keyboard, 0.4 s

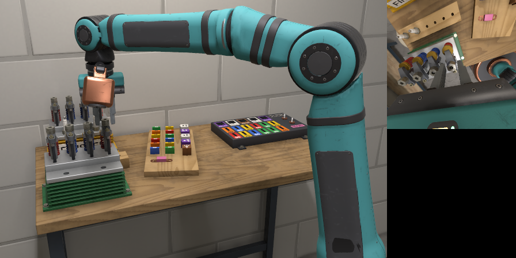R -236 338 975, 0 100 0, 97 0 23, 28. Base. Camera 531, 0 35 94, 100 0 0

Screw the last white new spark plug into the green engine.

> w1 x28
